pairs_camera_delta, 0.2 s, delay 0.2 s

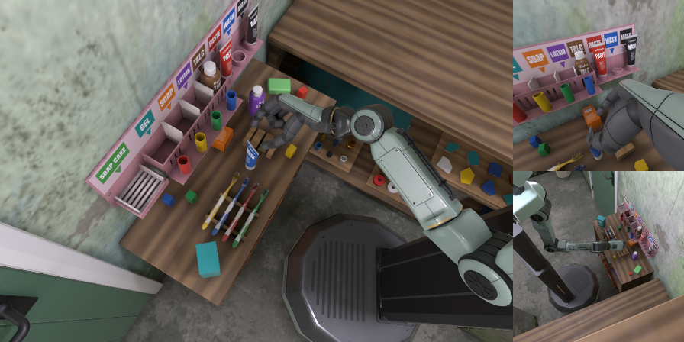R 13 -92 850, -70 49 52, -37 -87 32, 27, tips 19 24 149, 20 88 151, 8 52 89, -14 48 79. Camera 1654, 7 -36 -93

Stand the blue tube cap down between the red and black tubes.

position x=+7 y=+23 z=+48 rotation rx=+0.1 ry=-4.0 rz=-5.0 grip=-1 thumb thumb_x=+0 thumb_y=+1 thumb_z=+0 index index_x=-1 index_y=+1 index_z=+0 middle middle_x=+0 middle_y=+0 middle_z=+1 ring ring_x=+0 ring_y=+0 ring_z=+0
